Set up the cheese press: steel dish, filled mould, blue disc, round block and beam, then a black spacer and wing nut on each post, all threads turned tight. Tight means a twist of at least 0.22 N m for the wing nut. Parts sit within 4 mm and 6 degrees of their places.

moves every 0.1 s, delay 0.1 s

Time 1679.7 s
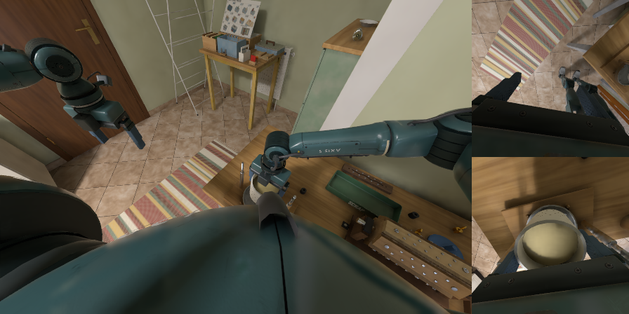C551 R521628317500600500578500437103e588546296 L413584330499600500598501482110e367524270

R498509496
hold
hold
hold
hold
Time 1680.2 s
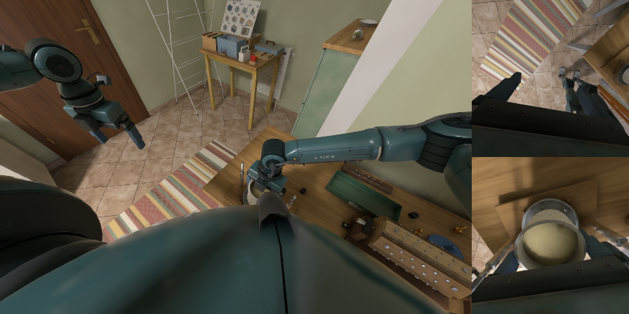C551 R520632315500600500577500437103e586548296 L413584330499600500598501482110e367524270

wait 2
R500499500
R501501500
R501504500
R501506500
R500507499
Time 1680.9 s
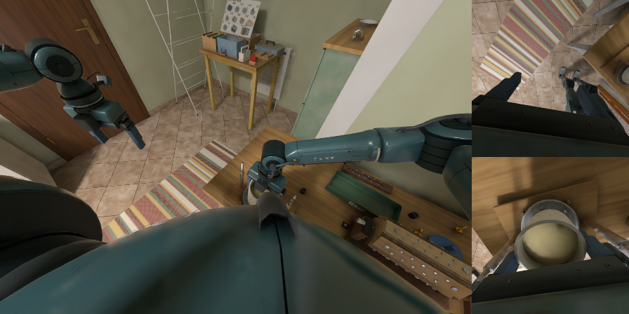C551 R520633315500600500577500437103e586549296 L413584330499600500598501482110e367524270

R499508499
R499506500
R500504500
R501503500
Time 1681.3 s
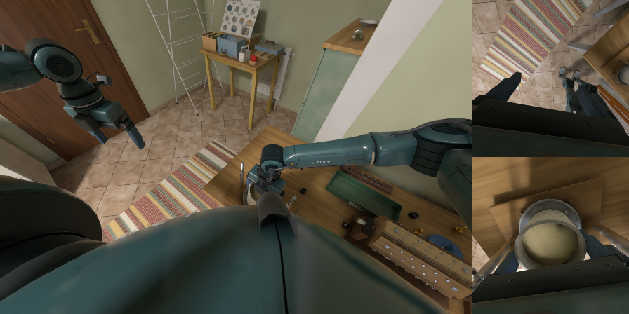C551 R520637315500600500577500437103e585551296 L413584330499600500598501482110e367524270

R500503500
R500501500
hold
hold
R500501499500500500510
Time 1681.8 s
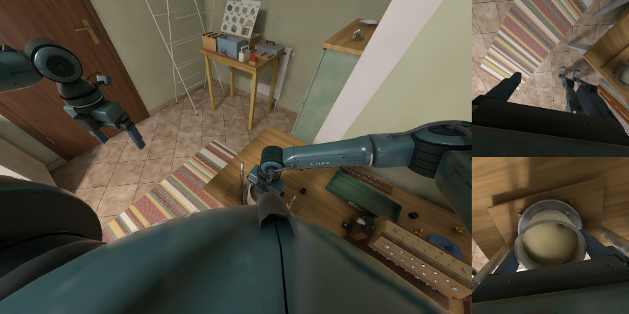C551 R520638315500600500577500437103e585552296 L413584330499600500598501482110e367524270

hold
hold
hold
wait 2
R500488501
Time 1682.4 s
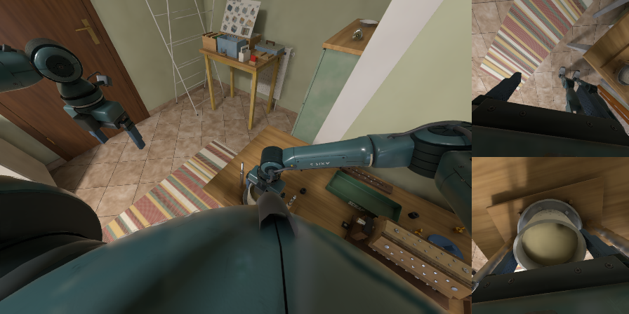C551 R520638315500600500577500437110e585552296 L413584330499600500598501482110e367524270

R500473501e504482501
R500460500e506473501
R500451500
R501447500
